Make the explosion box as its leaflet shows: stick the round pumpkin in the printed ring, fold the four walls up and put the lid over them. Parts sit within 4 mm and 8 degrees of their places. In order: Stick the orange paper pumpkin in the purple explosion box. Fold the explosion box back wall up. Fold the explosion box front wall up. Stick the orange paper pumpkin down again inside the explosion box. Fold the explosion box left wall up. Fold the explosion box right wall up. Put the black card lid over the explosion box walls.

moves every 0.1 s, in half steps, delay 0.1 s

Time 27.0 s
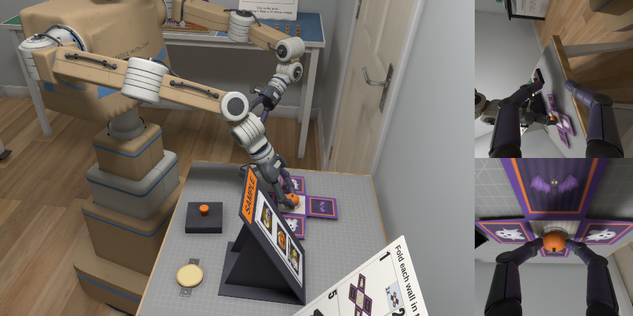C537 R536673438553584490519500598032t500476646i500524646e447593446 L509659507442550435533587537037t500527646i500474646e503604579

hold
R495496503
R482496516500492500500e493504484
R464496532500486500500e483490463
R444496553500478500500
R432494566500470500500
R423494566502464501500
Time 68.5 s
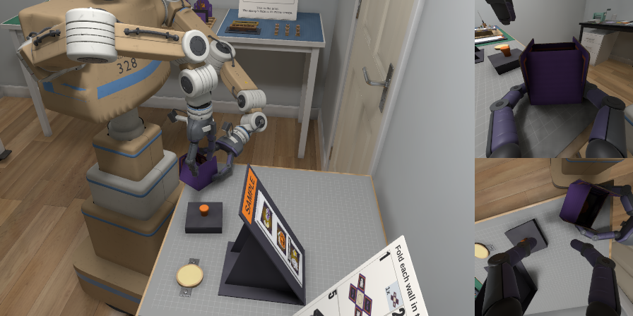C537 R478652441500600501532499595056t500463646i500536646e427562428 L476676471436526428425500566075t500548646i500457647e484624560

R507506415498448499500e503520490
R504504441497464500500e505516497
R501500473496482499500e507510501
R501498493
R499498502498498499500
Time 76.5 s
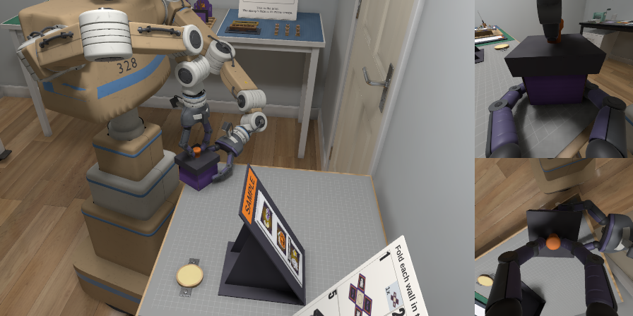C537 R473655467500600500566500575025t500478646i500519647e434564435 L476676471436526428425500566083t500552646i500453647e484624560

R497480503t500486500 L504494514t500519500i500475499
R499470502 L511494522t500513500i500484499
R496458499 L519494531t500503500
R493450497 L529492541
R488446490e477464500 L535486552
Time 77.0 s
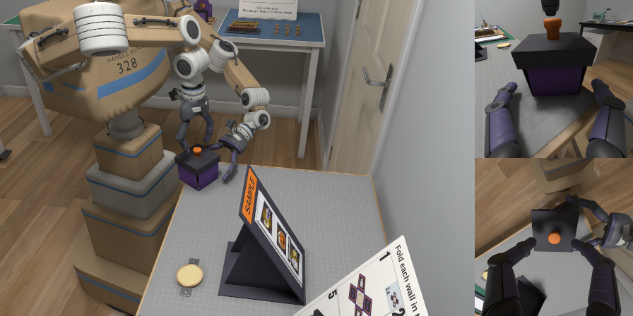C537 R472646466501600501566499575058t500463646i500537647e431559435 L481675476436526428425500566125t500571646i500430646e488624564

R483450483e470460499 L540480555
R476460478e468464495 L538474554
R475470477e470476489 L534474550
R478480477 L527474540
R483490483 L517480529
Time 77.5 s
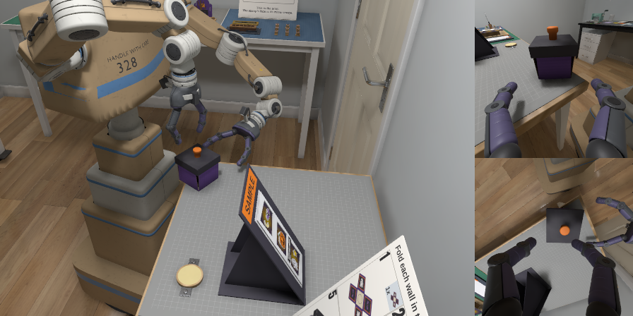C537 R467637461501600501566499575058t500463646i500537647e422551432 L491671488436526427425500566125t500571646i500430646e496621575

R489494491 L506486515
hold
hold
hold
hold
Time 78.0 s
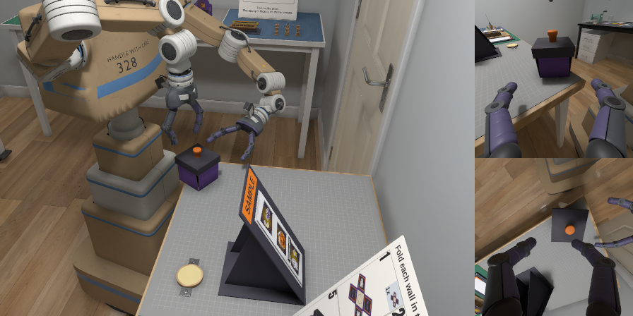C537 R466637459500600501566499575058t500463646i500537647e421551431 L493669490436526428425500566125t500571646i500430646e497620576

hold
hold
hold
hold
hold
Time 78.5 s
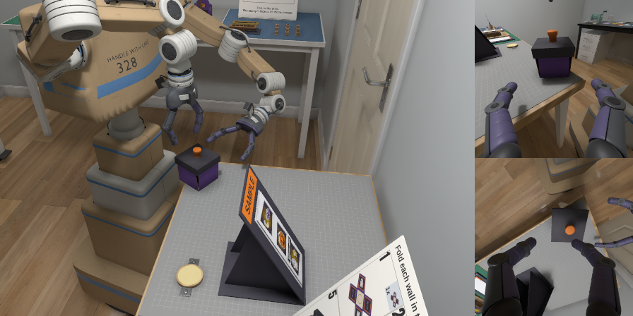C537 R466637459500600500566500575058t500463646i500537647e421551431 L493669490436526428425500566125t500571646i500430646e497620576

done
